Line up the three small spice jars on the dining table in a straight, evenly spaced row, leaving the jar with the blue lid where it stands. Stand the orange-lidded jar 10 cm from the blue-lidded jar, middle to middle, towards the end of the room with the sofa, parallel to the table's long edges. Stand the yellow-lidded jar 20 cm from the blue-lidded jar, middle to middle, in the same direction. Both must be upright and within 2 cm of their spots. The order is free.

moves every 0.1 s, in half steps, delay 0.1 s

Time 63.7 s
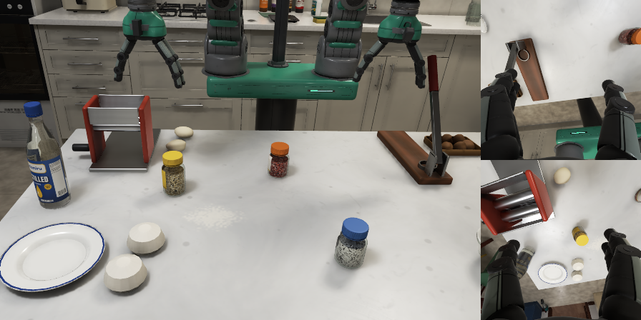C529 R449564464500600500599500483126t500425646i512574647m488574647e462471521 L592563475500600500401500517126t500575645i512426647m488426647e594465532

hold
E490498
E464494
E430488
E402483
E390481
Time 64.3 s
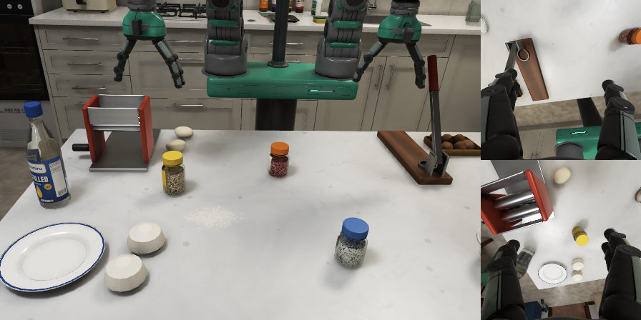C529 R449564464500600500599500483126t500425646i512574647m488574647e462471521 L592563475500600500401500517126t500575645i512426647m488426647e594465532

E401483
E431488
hold
hold
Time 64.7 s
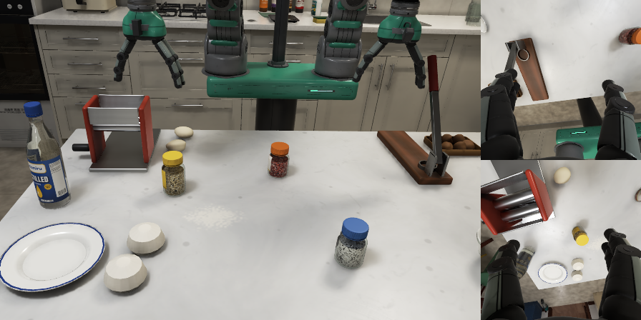C529 R449564464500600500599500483126t500425646i512574647m488574647e462471521 L592563475500600500401500517126t500575645i512426647m488426647e593465532

hold
hold
hold
hold
R519514494490500503500t500501500i500499500m500499500
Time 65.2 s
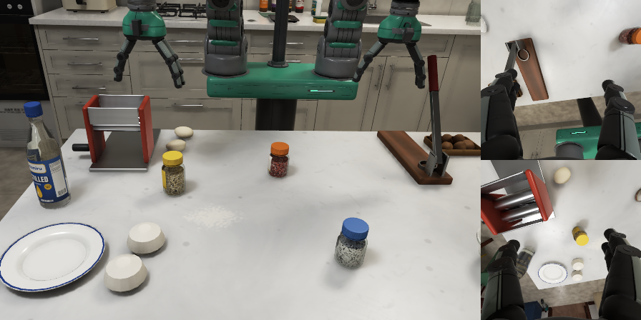C529 R449564464500600500599500483126t500425646i512574647m488574647e462471521 L592563475500600500401500517126t500575645i512426647m488426647e593465532

R541530486480500505500t500507500i500493500m500493500
R557546484469498506500t500512500i500488500m500488500
R562554479462498505500t500511500i500489500m500489500
R559568478459498505500t500509499i500490499m500490499
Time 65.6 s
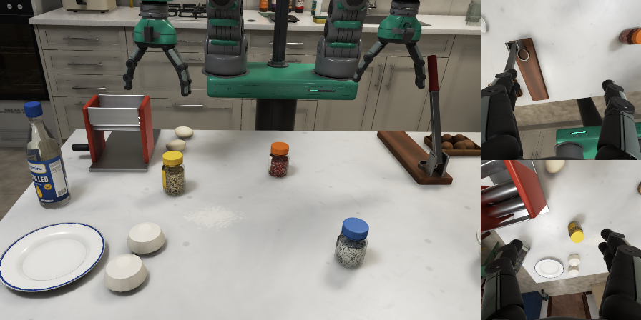C529 R455569461497599488599501484118t500432646i512566647m488566647e466471525 L592563475500600500401500517126t500575645i512426647m488426647e593465532

R550576479459498505500t500507500i500496500m500496500
R533574481462498505500t500505500i500496500m500496500
R517570486465498503500t500501501
R506558490473498501500t500505502i500489501m500489501
